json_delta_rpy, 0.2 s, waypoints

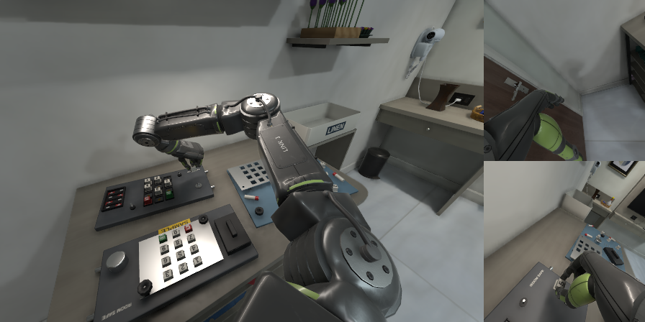R 525 -391 85, 19 -9 -98, -40 -92 1, 6, tips 15 32 124, 16 60 125, 7 45 63, -10 42 56, -22 41 51. L 386 445 226, 0 0 -100, -100 0 0, 96, tips 15 12 123, 21 -106 124, 4 -106 125, -13 -107 122, -28 -104 102. Base. Head -54 35. Camera 72 -71 475, 48 -66 -58, -81 -58 0

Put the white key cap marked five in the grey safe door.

{"right": {"position": {"x": 40.0, "y": 58.1, "z": -1.0}, "rotation": {"roll": 0.2, "pitch": -0.3, "yaw": -4.0}, "grip": 0.00, "thumb": {"thumb_x": 1.4, "thumb_y": 11.6, "thumb_z": -3.1}, "index": {"index_x": 2.3, "index_y": -11.4, "index_z": -3.0}, "middle": {"middle_x": 0.0, "middle_y": 0.0, "middle_z": -0.1}, "ring": {"ring_x": -0.2, "ring_y": 0.2, "ring_z": -0.4}, "little": {"little_x": 0.5, "little_y": -0.2, "little_z": 0.3}}, "left": {"position": {"x": 0.2, "y": 0.2, "z": 0.0}, "rotation": {"roll": 0.0, "pitch": -0.1, "yaw": 0.0}}, "base": {"forward": 0.0, "left": -0.2, "turn_left": 0.0}}
